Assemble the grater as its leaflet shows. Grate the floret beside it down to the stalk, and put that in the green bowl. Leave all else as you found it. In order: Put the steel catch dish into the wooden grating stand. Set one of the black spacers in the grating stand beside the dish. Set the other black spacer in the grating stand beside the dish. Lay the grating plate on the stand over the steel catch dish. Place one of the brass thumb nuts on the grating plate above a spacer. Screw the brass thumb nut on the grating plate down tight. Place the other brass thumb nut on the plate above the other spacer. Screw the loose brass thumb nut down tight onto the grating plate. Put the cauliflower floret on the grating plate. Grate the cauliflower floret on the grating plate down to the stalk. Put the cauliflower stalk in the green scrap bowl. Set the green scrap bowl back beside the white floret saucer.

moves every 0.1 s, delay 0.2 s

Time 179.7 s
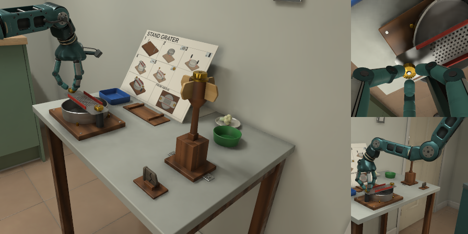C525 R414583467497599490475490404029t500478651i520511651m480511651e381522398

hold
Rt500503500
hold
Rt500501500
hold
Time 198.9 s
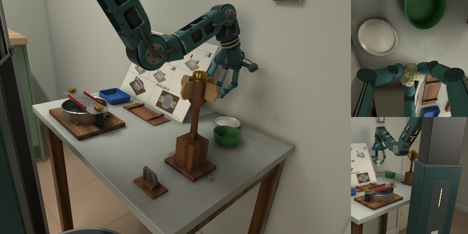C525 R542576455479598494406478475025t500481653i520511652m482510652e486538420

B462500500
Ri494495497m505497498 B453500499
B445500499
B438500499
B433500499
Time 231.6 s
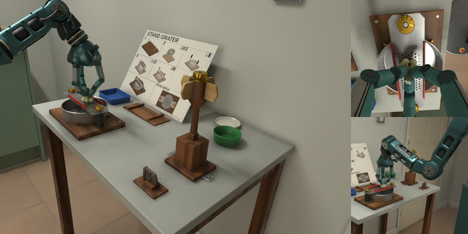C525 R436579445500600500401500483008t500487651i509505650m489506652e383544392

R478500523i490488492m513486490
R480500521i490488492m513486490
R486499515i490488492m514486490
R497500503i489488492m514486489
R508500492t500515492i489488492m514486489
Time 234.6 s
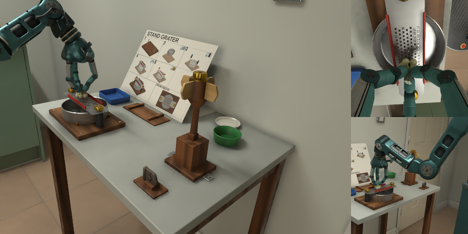C525 R427579455500600500401500483008t500487651i509505650m489506652e380543396

R522500477i490488492m514486489
R520499479i490488492m514486489
R514500485i490488492m514486489
R503500496i490488492m514486489
R492500508i490488492m514486489
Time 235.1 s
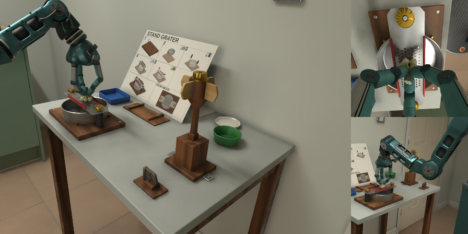C525 R434579447500600500401500483008t500487651i509505650m489506652e382544392

R482500519i490488492m514486489
R478499523i490488492m514486489
R480497521i490488492m514486489
R485495516i490488492m514486489
R492496509i490488492m514486489
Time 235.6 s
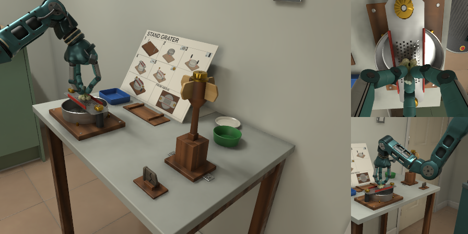C525 R430579451500600500401500483008t500487651i509505650m489506652e381543394

Ri490488492m514486489
Ri490488492m514486489
Ri490488492m514486489
R501500499i490488492m514486489
R505503494i490488492m514486489
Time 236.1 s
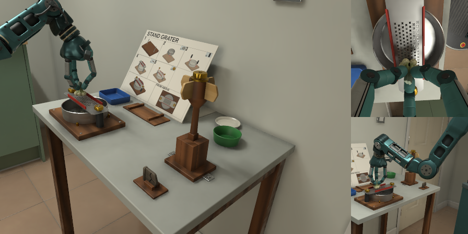C525 R426578455500600500401500483008t500487651i509505650m489506652e380542397

R511506488i490488492m514486489
R518505481i490488492m514486489
R522502477i490488492m514486489
R520500479i490488492m514486489
R514500485i490488492m514486489
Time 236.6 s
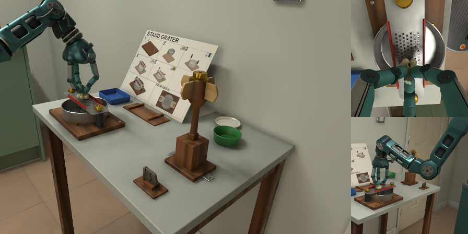C525 R430580451500600500401500483008t500487651i509505650m489506652e381543394

R503500497i490488492m514486489
R492500508i490488492m514485489
R482499519i490488492m514485489
R478500523i490488492m514486489
R480500521i489488492m515485489
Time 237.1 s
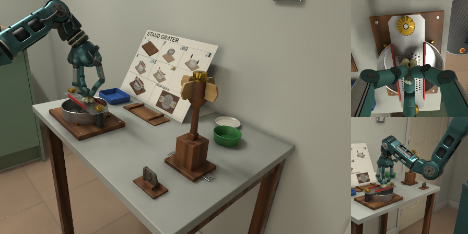C525 R434579447500600500401500483008t500487651i509505650m489506652e382544393

R486500515t500515492i489488492m515485489
R497500503i489488492m515485488
R507500492i489488492m515485489
R517500481i489488492m514485489
R522500477i490488492m514485489
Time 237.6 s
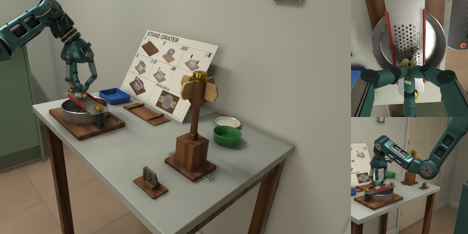C525 R427580454500600500401500483008t500487651i509505650m489506652e381543396

R521500479t500514492i490488492m514485489
R514500485i490488492m514485489
R503500496i490488492m514485489
R492500508i490488492m514485489
R482500519i490488492m514485489
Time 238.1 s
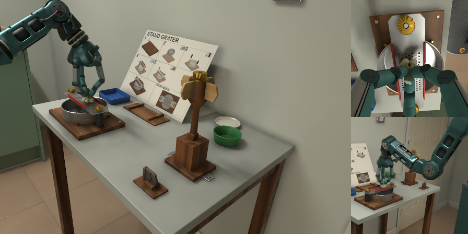C525 R436580445500600500401500483008t500487651i509505650m489506652e383544391

R478500523i490488492m514485489
R480500521i490488492m514485489
R486500515i490488492m514485489
R497500504i490488492m514485489
R508500492i490488492m514485489
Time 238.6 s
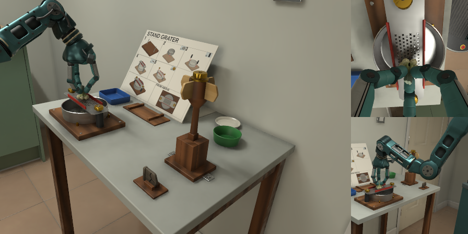C525 R428580453500600500401500483008t500487651i509505650m489506652e381543395

R517499481i490488492m514485488
R522500476i490488492m514485488
R520500479i490488492m514485489
R514500485t500515492i489488492m515485489
R503500497i489488492m515485489
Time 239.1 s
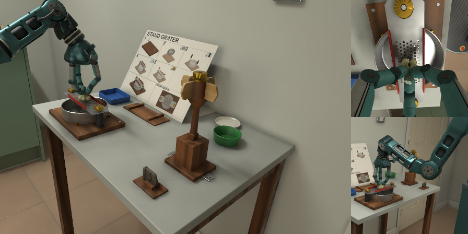C525 R432580449500600500401500483008t500487651i509505650m489506651e382544393

R492500508i489488492m515485489
R483500519i489488492m515485489
R478500523i489488492m515485489
R480500521i489488492m515485489
R486499515i490488492m515485489
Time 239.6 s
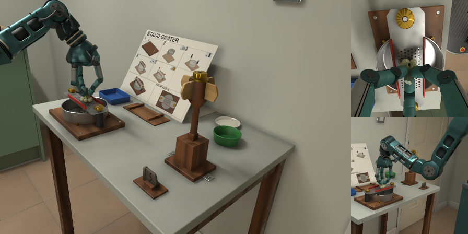C525 R433580448500600500401500483008t500487651i509505650m489506652e382544393

R497499503i490488492m514485489
R507500492i490488492m514485489
R517500481i490488492m514485489
R522500476i490488492m514485489
R521500478i490488492m514485489
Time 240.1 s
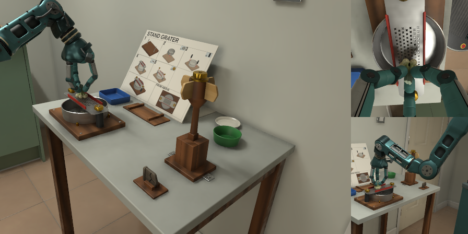C525 R428580453500600500401500483008t500487651i509505650m489506652e381543396

R514500485i490488492m514485489
R503500497i490488492m514485489
R492500509i490488492m514485489
R483500519i490488492m514485489
R478500523i490488492m514485489
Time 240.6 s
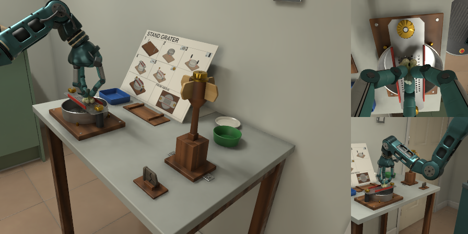C525 R435580446500600500401500483008t500487651i509505650m489506652e382544392

R480500521i490488492m514485489
R486500515i490488492m514485489
R497500503i490488492m514485489
R507500492i490488492m514485489
R517500481i490488492m514485489
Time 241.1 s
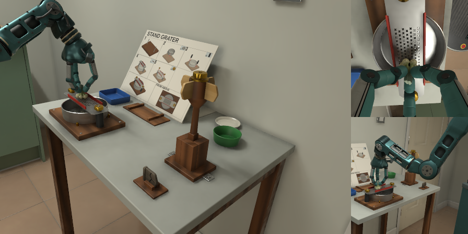C525 R427580454500600500401500483008t500487651i509505650m489506652e380543396

R522500476i490488492m514485489
R521500479i490488492m514485489
R514500486i490488492m514485489
R503500497i490488492m514485489
R492499508i490488492m514485489
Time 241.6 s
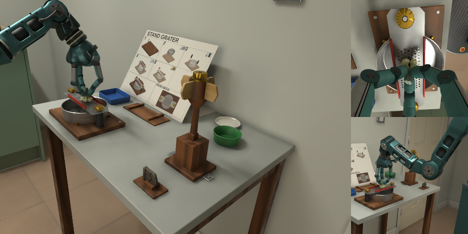C525 R434580447500600500401500483008t500487651i509505650m489506652e382544392

R483499518i490488492m514485489
R478499523i490488492m514485489
R480498521i490488492m514485489
R485496516i490488492m515485489
R492496508i490488492m515485488
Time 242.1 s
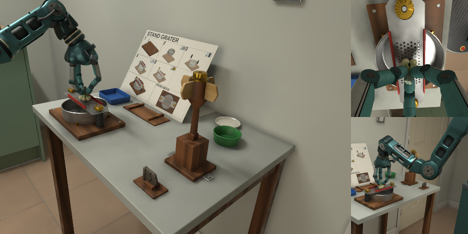C525 R430580451500600500401500483008t500487651i509505650m489506652e381543394

Ri490488492m514485488
Ri490488492m514485489
R500500500i490488492m514485489
R501501499i489488492m515485489
R505503495i489488492m515485489
